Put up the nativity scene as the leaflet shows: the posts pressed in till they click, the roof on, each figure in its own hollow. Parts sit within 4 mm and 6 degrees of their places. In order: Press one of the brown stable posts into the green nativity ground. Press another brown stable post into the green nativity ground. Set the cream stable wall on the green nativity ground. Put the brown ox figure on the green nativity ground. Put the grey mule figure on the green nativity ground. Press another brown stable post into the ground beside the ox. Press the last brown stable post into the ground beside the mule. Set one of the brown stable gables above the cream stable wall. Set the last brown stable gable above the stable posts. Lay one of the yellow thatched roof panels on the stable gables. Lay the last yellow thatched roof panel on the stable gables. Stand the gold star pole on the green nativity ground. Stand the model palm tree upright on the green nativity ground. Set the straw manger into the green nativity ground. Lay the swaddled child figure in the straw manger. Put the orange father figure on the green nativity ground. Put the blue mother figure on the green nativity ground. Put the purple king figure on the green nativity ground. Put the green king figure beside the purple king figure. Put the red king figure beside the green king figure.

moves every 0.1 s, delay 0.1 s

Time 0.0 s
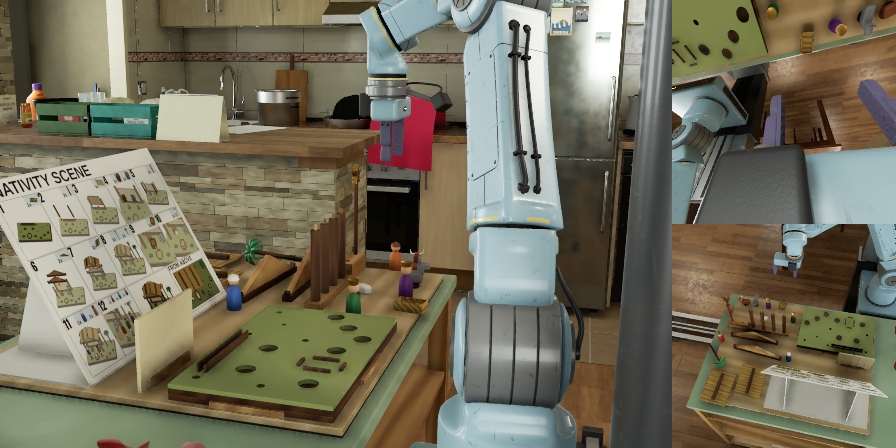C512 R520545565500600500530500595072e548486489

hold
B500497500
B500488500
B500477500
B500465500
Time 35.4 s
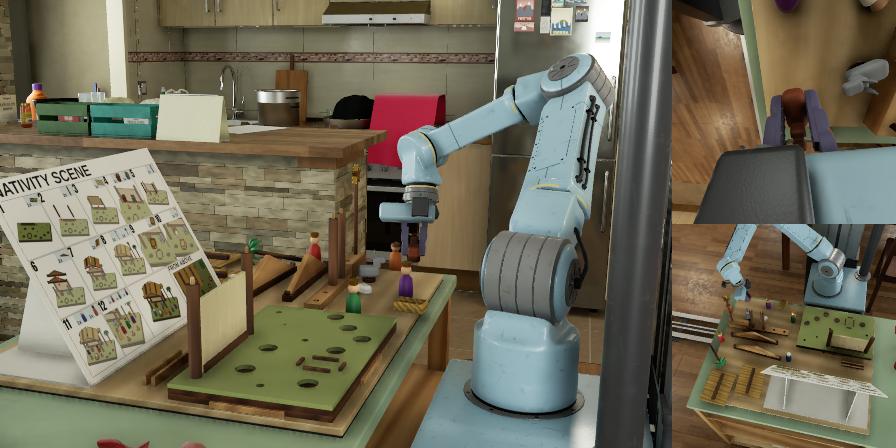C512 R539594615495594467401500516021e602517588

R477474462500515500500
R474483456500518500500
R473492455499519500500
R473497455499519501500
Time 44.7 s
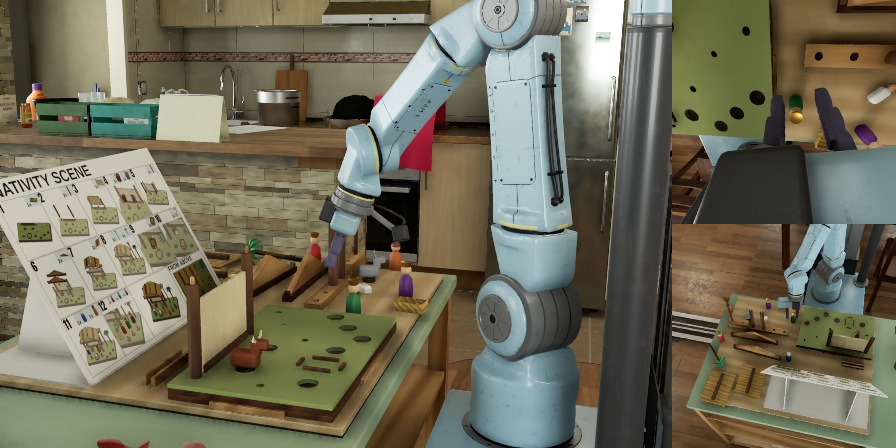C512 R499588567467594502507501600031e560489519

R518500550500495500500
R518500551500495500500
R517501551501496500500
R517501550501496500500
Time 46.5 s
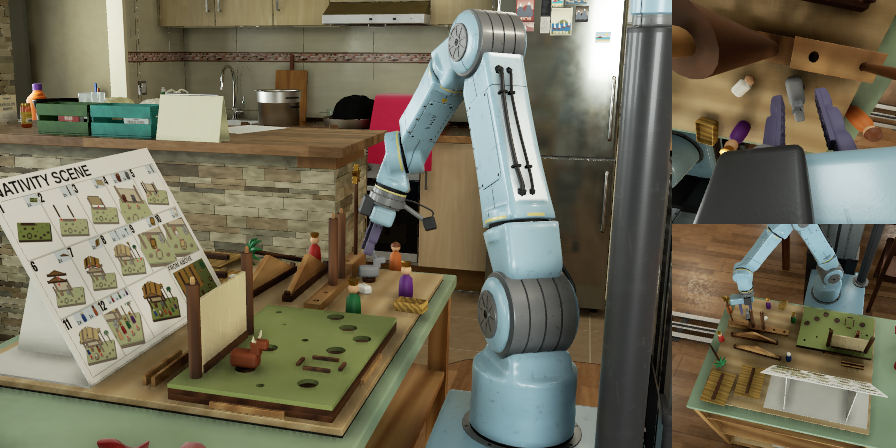C512 R515596616467594497493500600031e557499558

R502500504 B500505500
R502500506 B500506500
R502500508 B500508500
R502500508 B500509500
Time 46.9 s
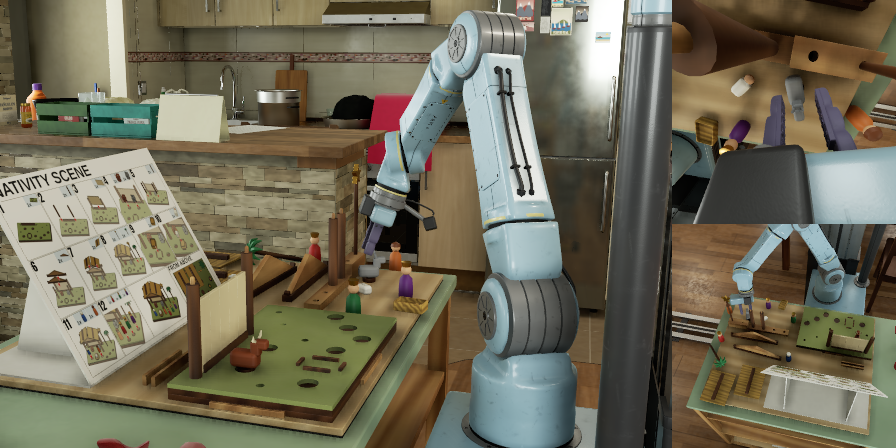C512 R515596617467594497493500600031e556500557

R503500508 B500510500
R504500510 B500510500
R504500512 B500512500
R504500513 B500513500
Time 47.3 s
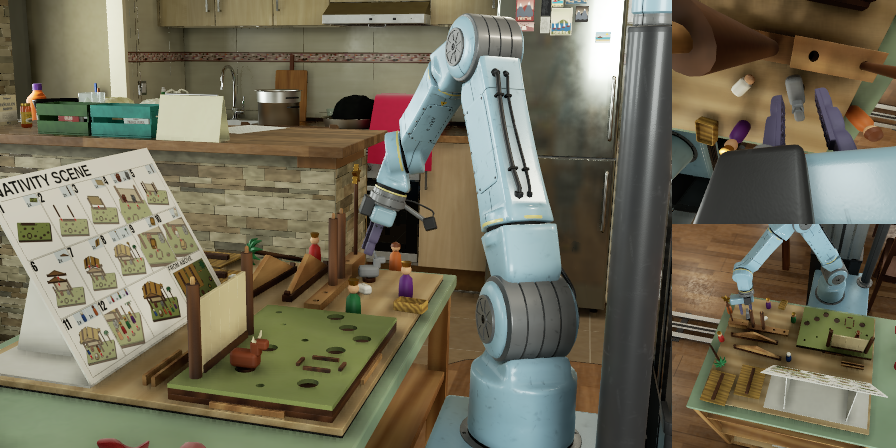C512 R515596617467594497493500600031e555501555

R504500513 B500514500
R504500514 B500514500
R505500514 B500515500
R505501515 B500516500
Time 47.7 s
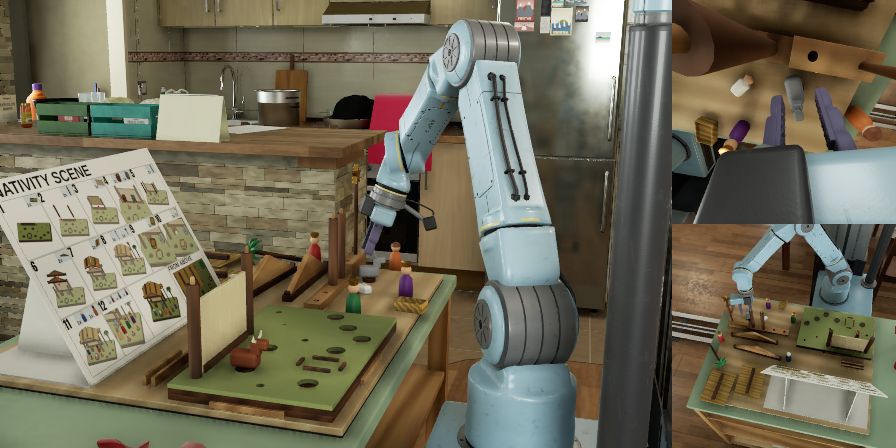C512 R515596617467594497493500600031e554504553

R505500515 B500516500
R504500515 B500516500
R505500516 B500516500
R505500515 B500516500
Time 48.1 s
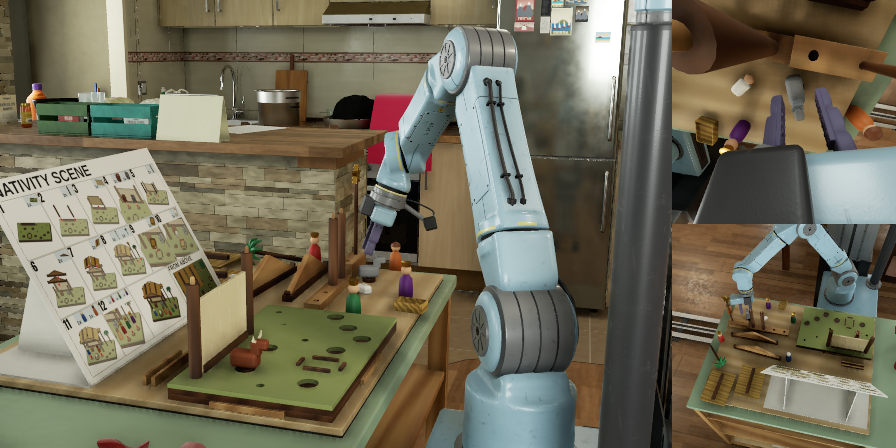C512 R515596617467594497493500600031e552507551

R505500515 B500516500
R505500516 B500517500
R505500515 B500516500
R504500514 B500515500
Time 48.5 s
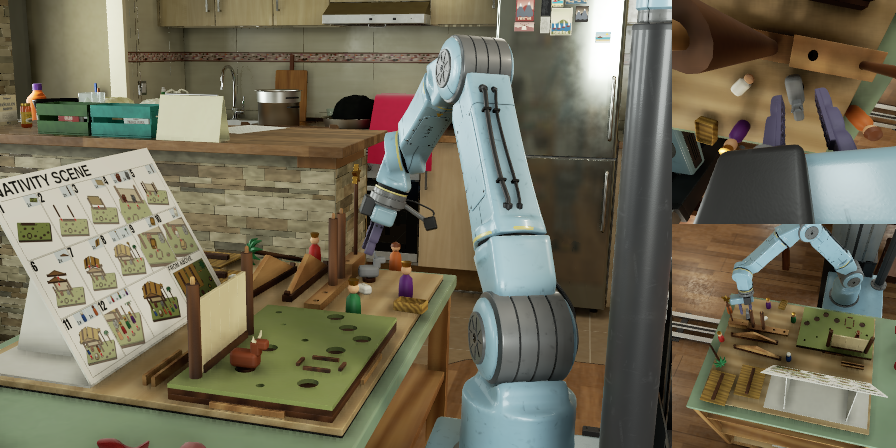C512 R515596617467594497493500600031e551510548

R504500514 B500515500
R504500513 B500514500
R504500513 B500513500
R504501512 B500512500
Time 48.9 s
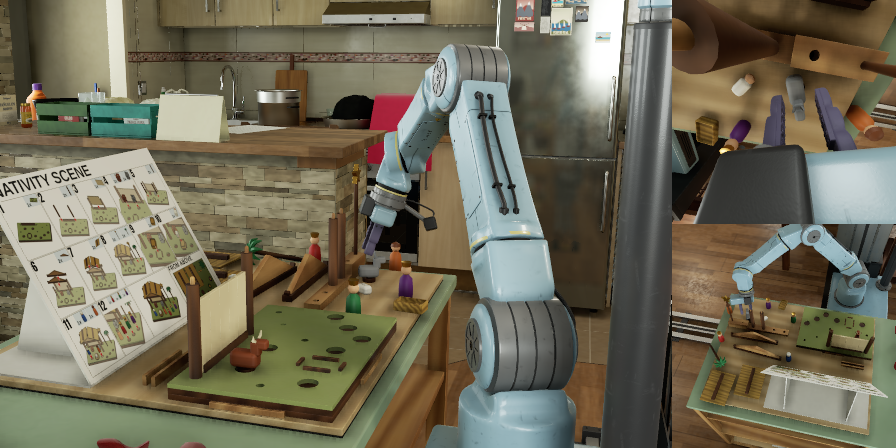C512 R515596616467594497493500600031e549513546

R504501511 B500512500
R503499510 B500511500
R503500508 B500509500
R502501507 B500507500
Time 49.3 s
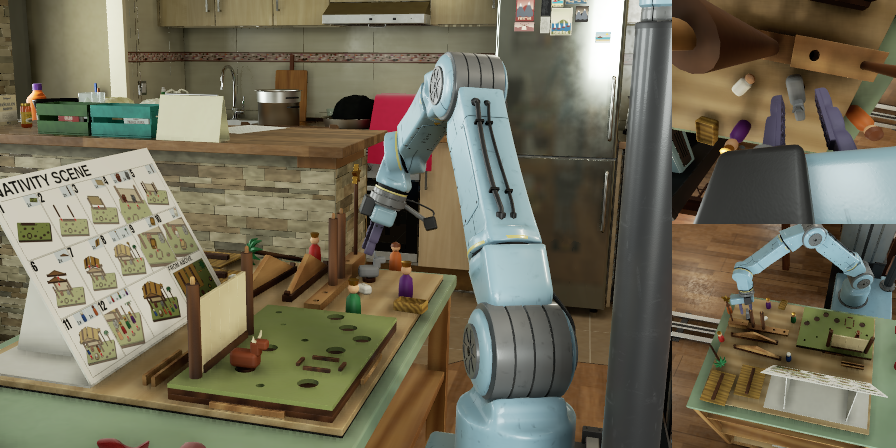C512 R515596616467594497493500600031e548515545

R502500506 B500506500
R502500505 B500505500
R501500503 B500504500
R500500502 B500503500
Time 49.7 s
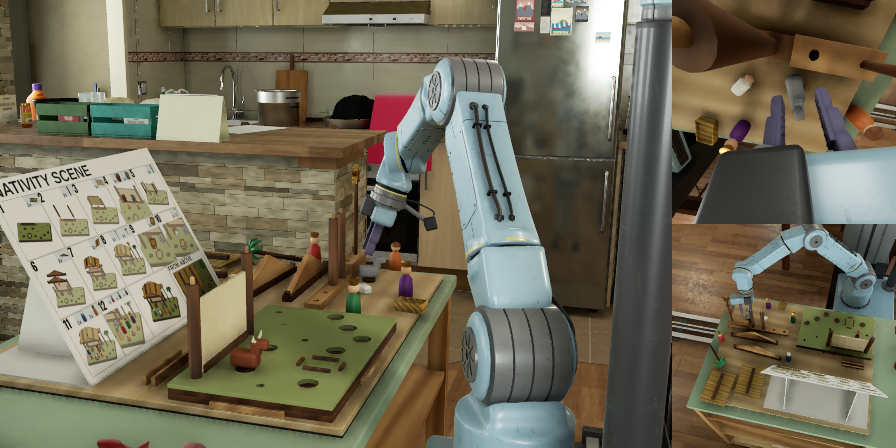C512 R515596616467594497493500600031e548517544

hold
hold
R500500501
hold
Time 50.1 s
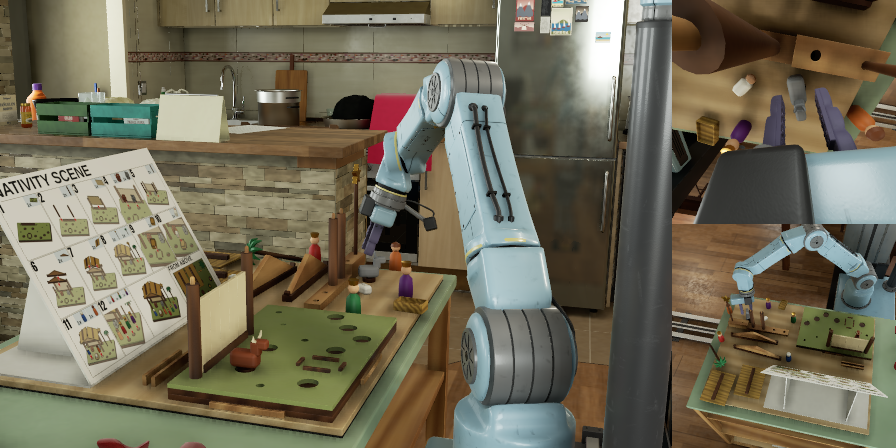C512 R515596616467594497493500600031e548517544

R500500500
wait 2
R498505500500499500500
R497510500500498501500
R497516500
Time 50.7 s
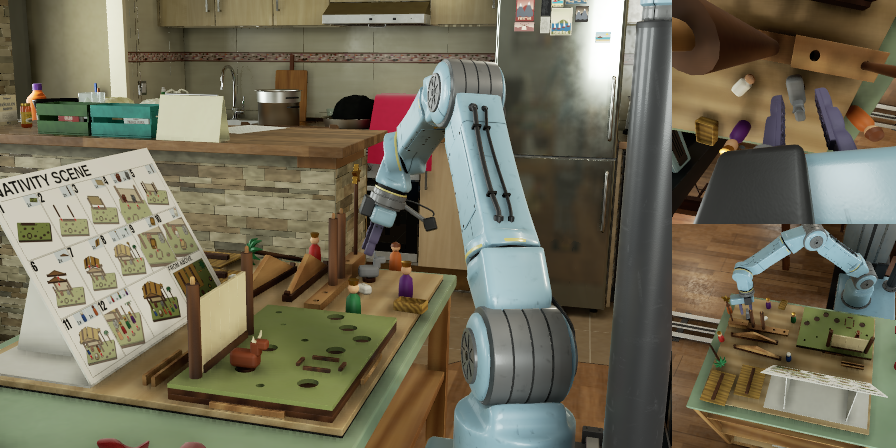C512 R515597616466594497492500600031e548518545

R499519500500499500500
R500519500
R500516500
R500509501
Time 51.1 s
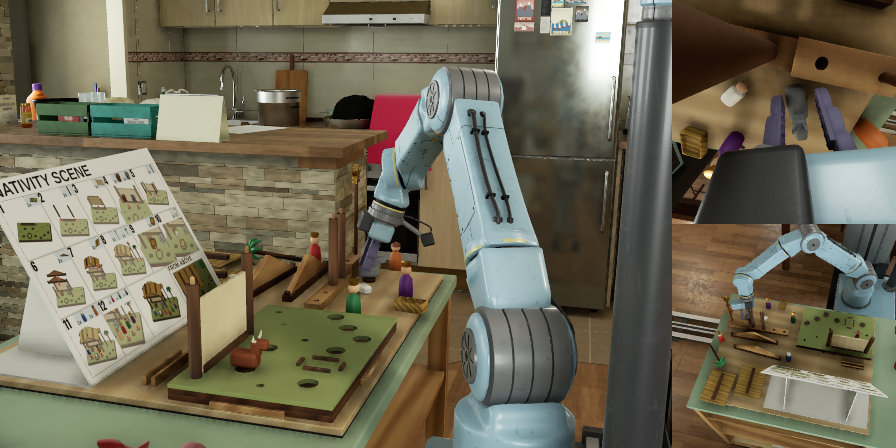C512 R514604616466594496490500600031e548520547

R499505502
hold
hold
R500499500500500500484
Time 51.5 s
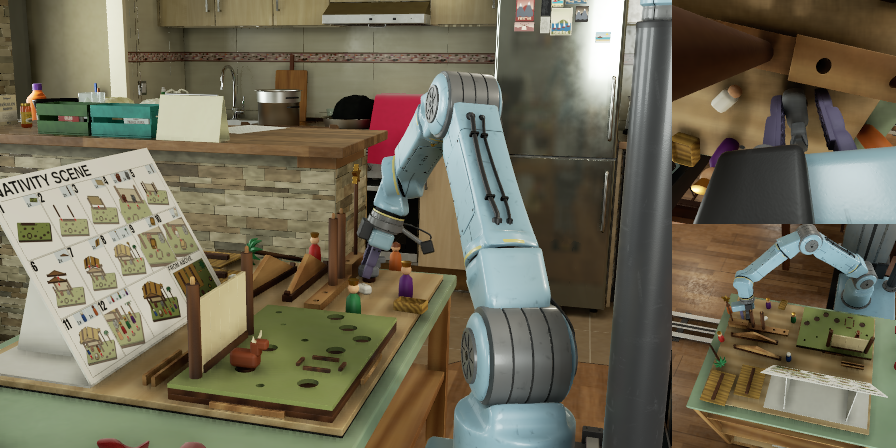C512 R514607617466594496491500600031e548522548

hold
hold
hold
hold
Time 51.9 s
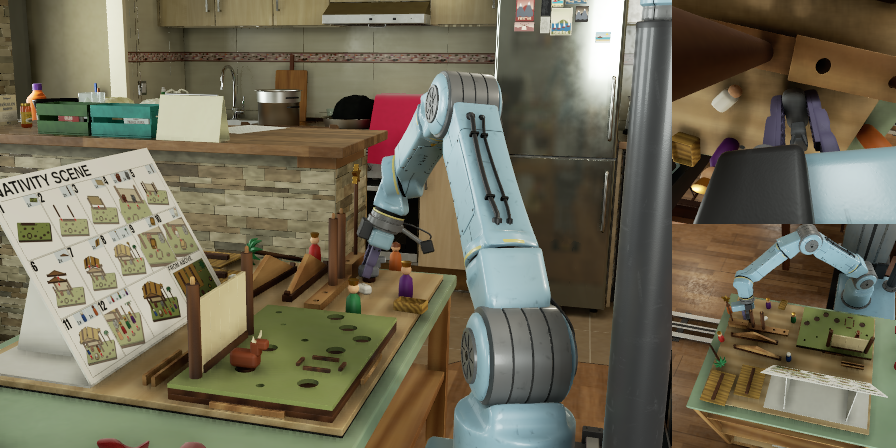C512 R514607617466594496491500600021e548522548

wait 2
R500496500500500500490
R500490499
R499476492500501500500
R498464483500502500500
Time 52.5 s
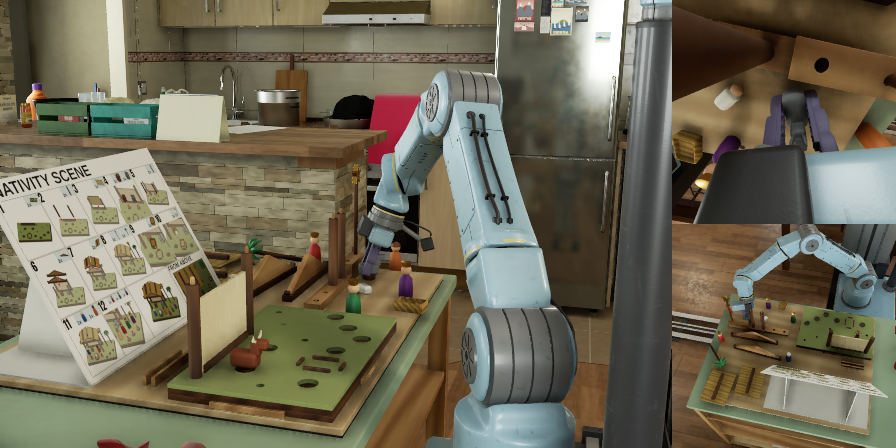C512 R514605617466594496491500600021e548521547

R496459473500503500500
R494464465500504500500
R492473457500504500500
R490482451500505500500
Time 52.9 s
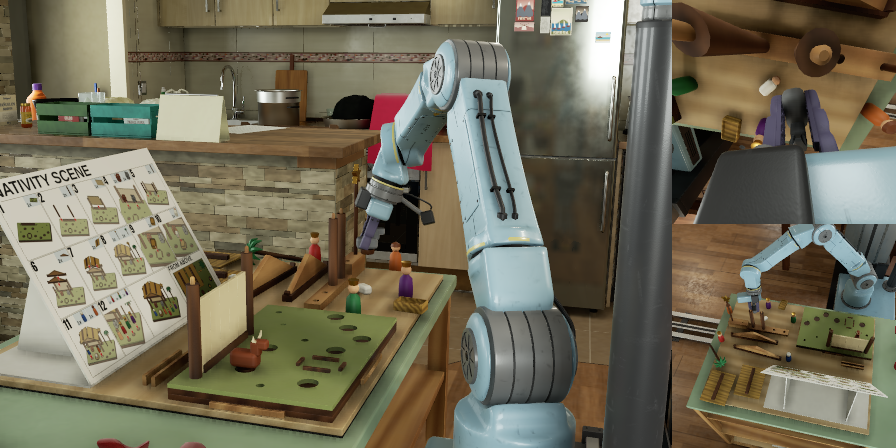C512 R512588603466594499496500600021e548505529

R488491449499505500500
R486497449499505500500
R485500449500505500500
R483500448500505500500
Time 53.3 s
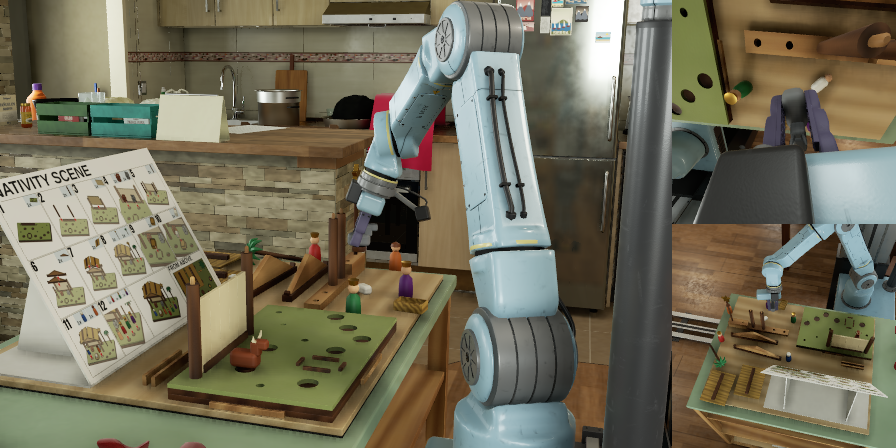C512 R507584584466594501503500600021e547497515

R482499450500505500500
R480499449499505500500
R479500450499505500500
R478500452500505500500
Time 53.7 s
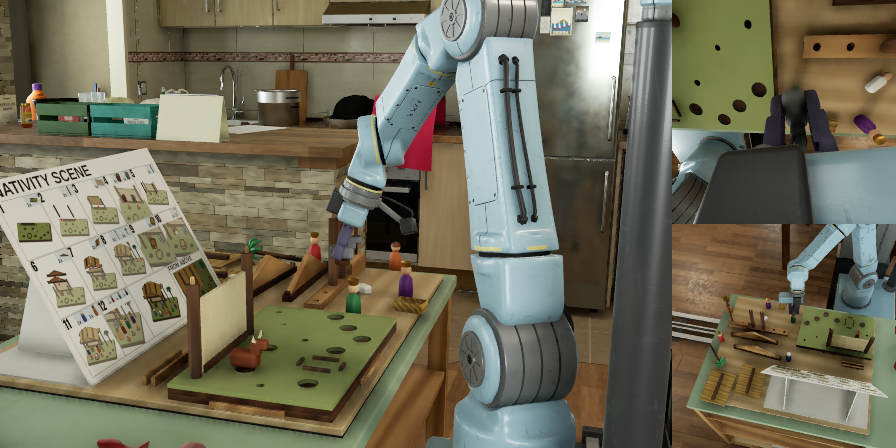C512 R499584560466594504511500599021e546491497

R476500452500505499500
R475500453500506500500
R474504454500506500500
R474509455500505500500
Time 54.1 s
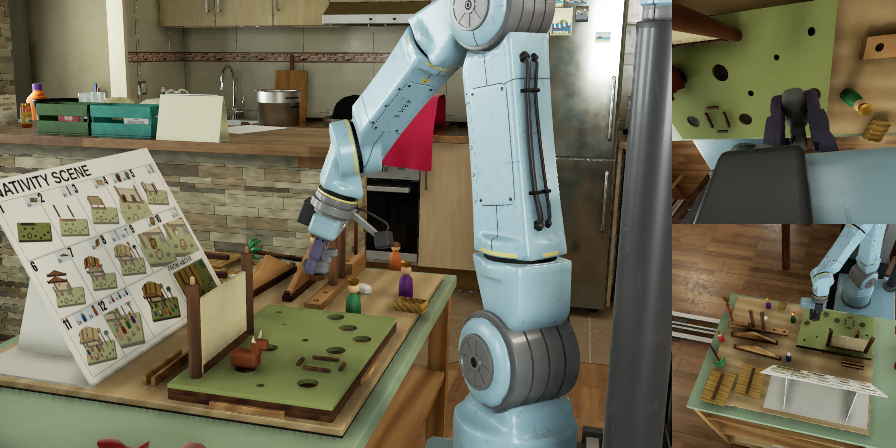C512 R487584537467594508521500598021e547489482

R473519458499504500500
R475527464499504500500
R480529472500504500500
R484526478500503501500
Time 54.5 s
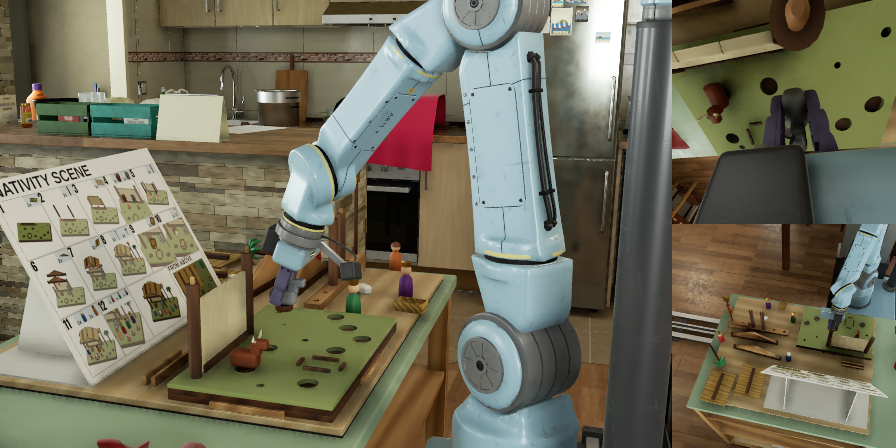C512 R478592521468594509527500596021e544489483

R491517486
R496508494500501500500
R499503498
hold
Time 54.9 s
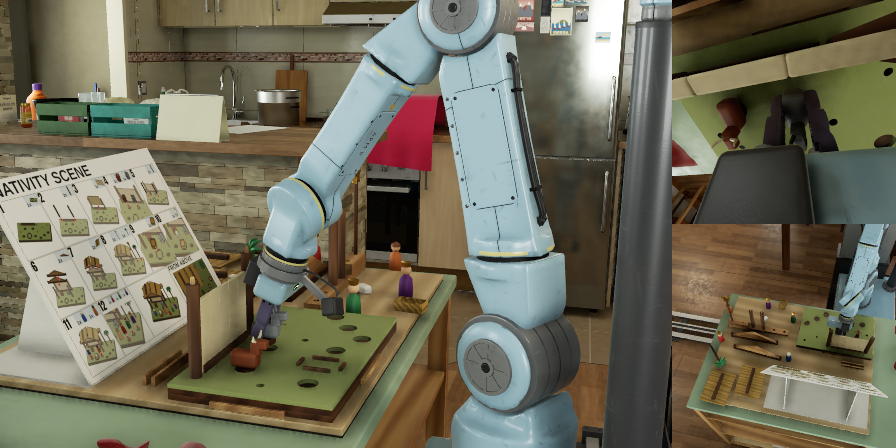C512 R473600514468594510530500596021e538490487

hold
hold
R501502501
R502504501499500499500
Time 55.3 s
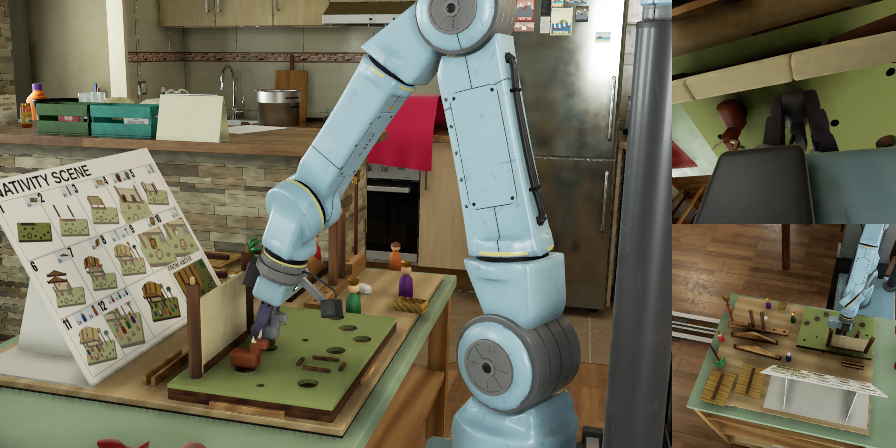C512 R473600514468594510530500596021e537491487

R502504501
R501504500
R500505500
R500505500
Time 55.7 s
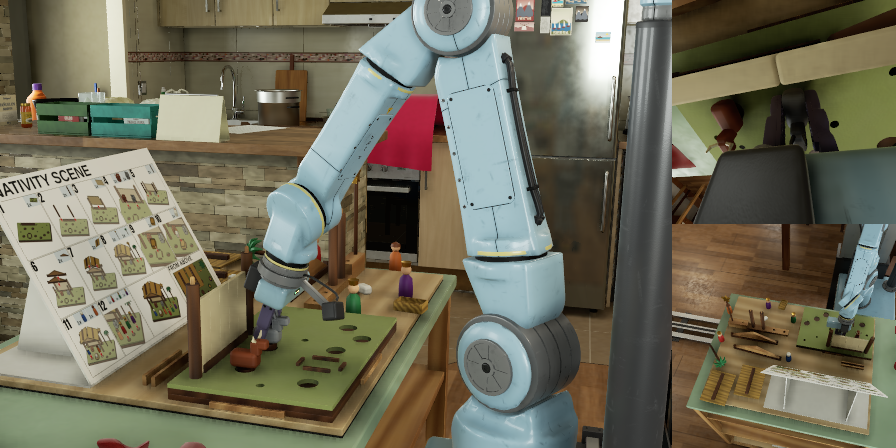C512 R473602514468594509530500596021e536491488

R500503500
R500501500500501500510
hold
R500501500500500500500
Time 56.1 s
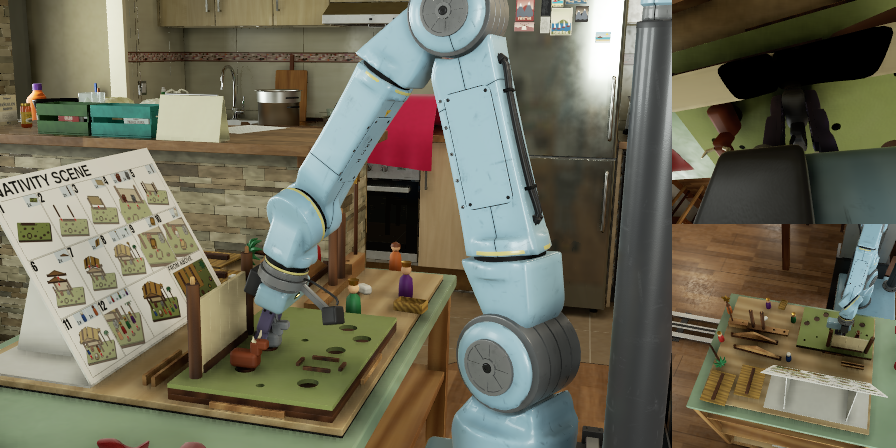C512 R473603514468594510530500595023e535491489

hold
hold
R499499498
R499497497
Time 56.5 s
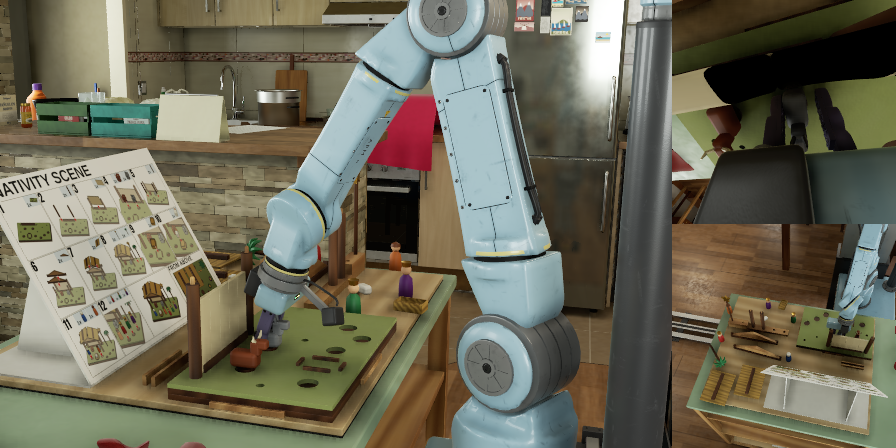C512 R473604515468594510530500595031e535491489

R499494498
R500489500
R500476501
R501463502500499500500
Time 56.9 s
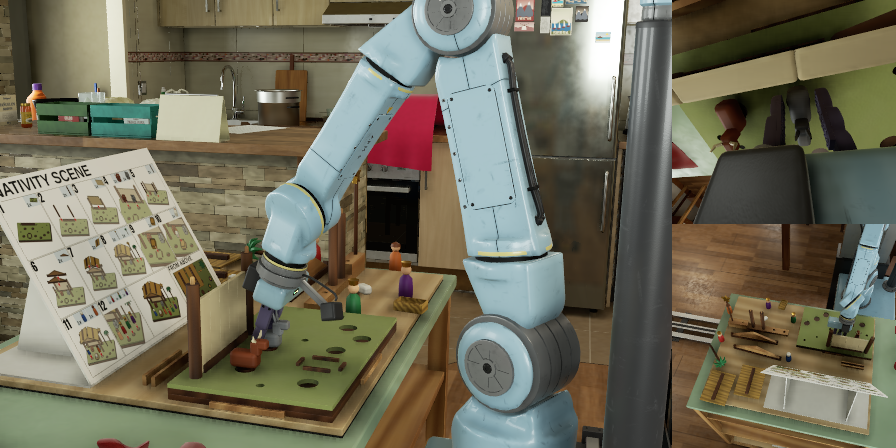C512 R473601514468594510530500595031e537490486

R503455508500498499500
R505453517499496498495
R507456526499494497500
R510462533499492497500
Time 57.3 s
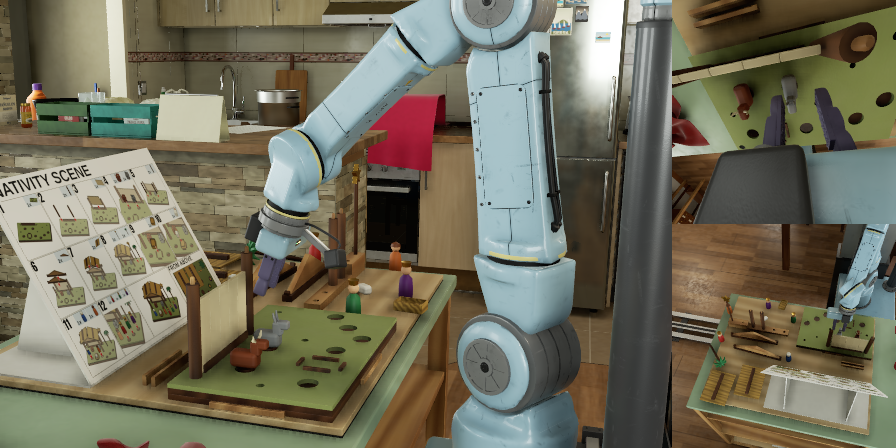C512 R475580519470595508526500597028e548488476

R512471541499490496500
R514481546499490495500
R515490549499489495500
R516497550500488495500
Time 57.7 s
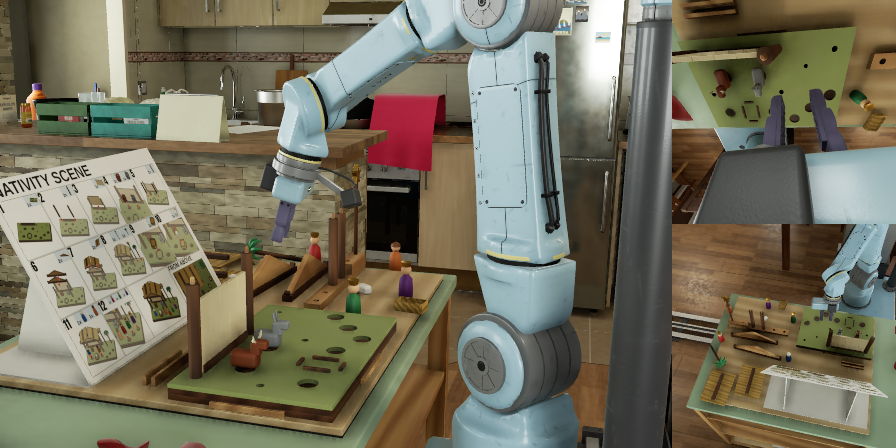C512 R479569535474597503513500599026e547489481

R516501551500488495500
R516501551500488495500
R516501551501488495500e491510538
R516501551501488495500
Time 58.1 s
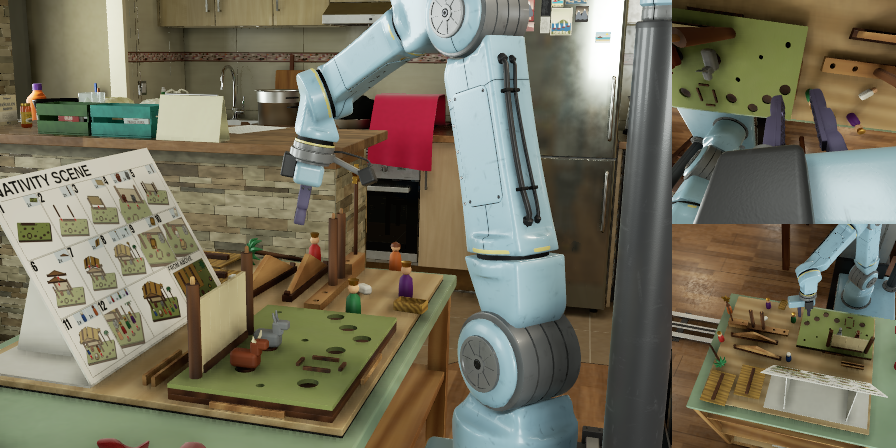C512 R487568560482598498493501600026e540493500

R516500551501489495500
R515500551502489495500
R516501551502488495500
R516501550501488495500
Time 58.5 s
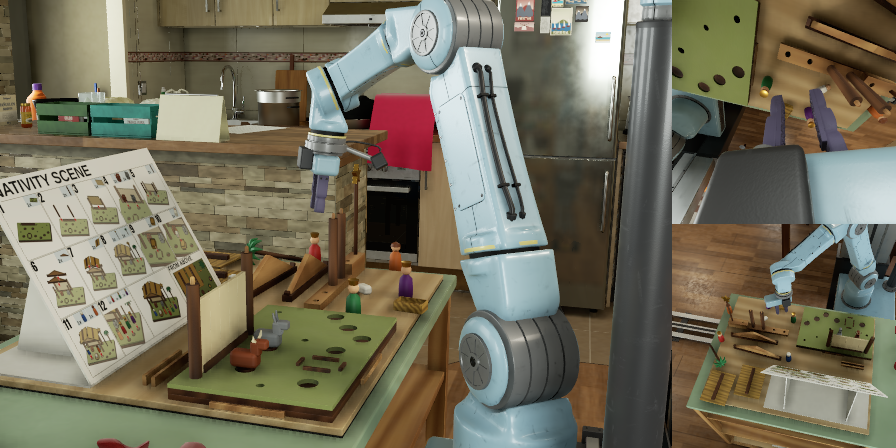C512 R494568580489599497477500597026e538497512

R516500550502489495500
R515501549502489495500
R512503540502491496500
R509506532502493497500
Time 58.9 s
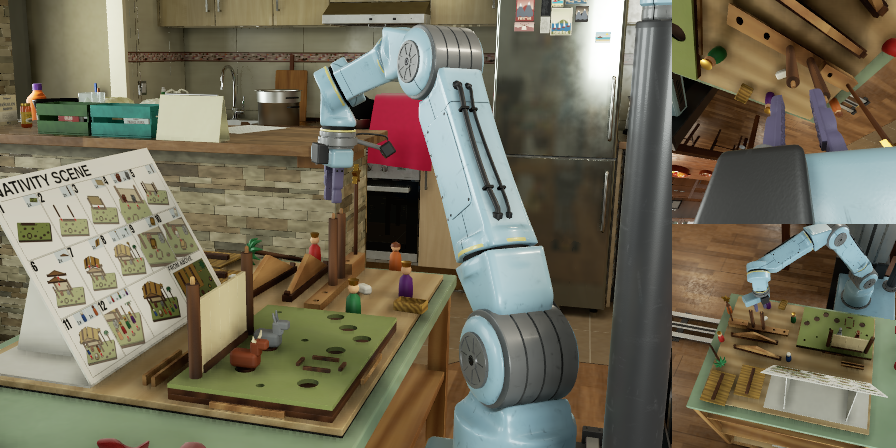C512 R501568604498600498459501591026e535509532

R506508519501496499500
R503508509501498500500
R500505503
hold
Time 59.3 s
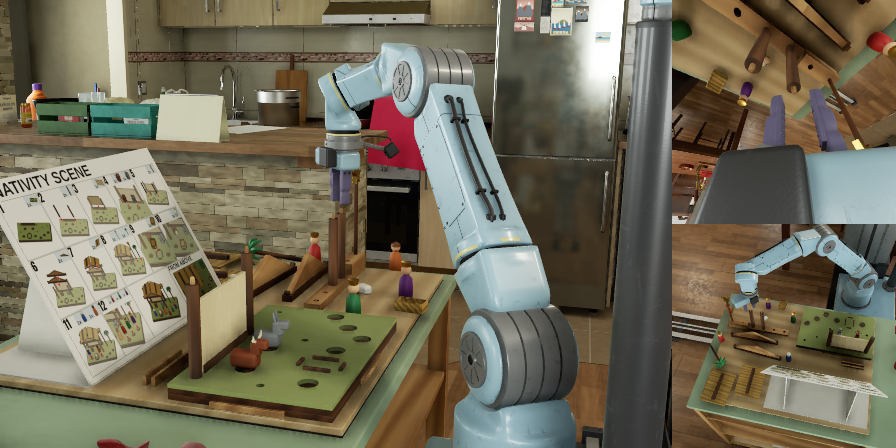C512 R503571611500600500454500589026e535513536

hold
hold
R500506499
R501512499500500499500
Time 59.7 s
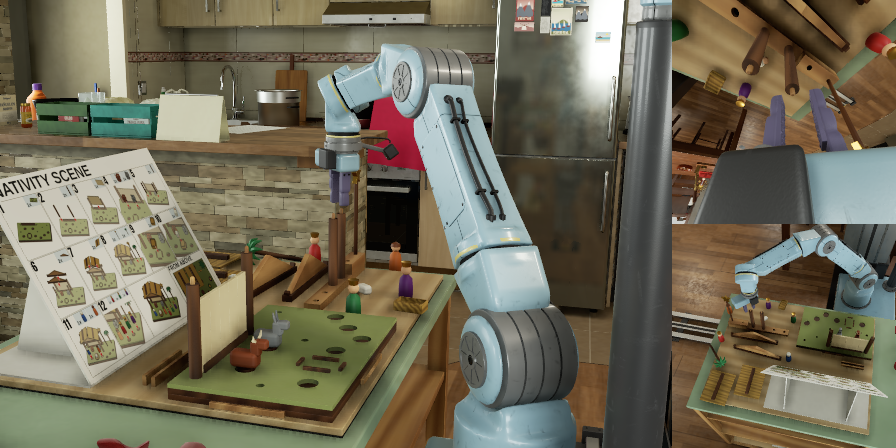C512 R503572611500600500454500589026e534513536

R501519499
R500523500
R500522500
R500518501
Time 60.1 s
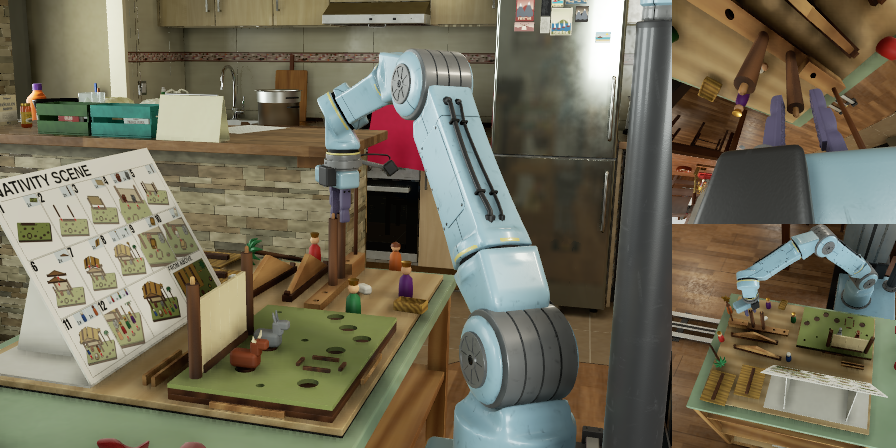C512 R503580611501600500453500589026e534514537

R499511501
R499506502
R499502501
hold
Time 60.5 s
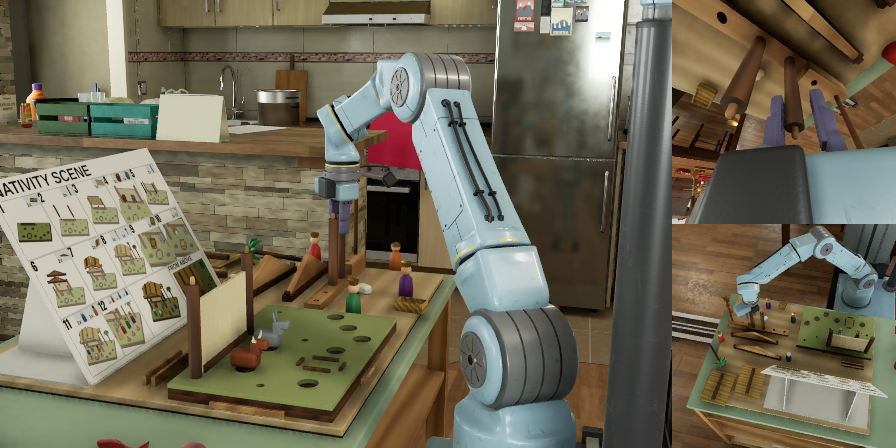C512 R503585612501600500454500589026e534515539

hold
R500500500500500500474
hold
hold
hold
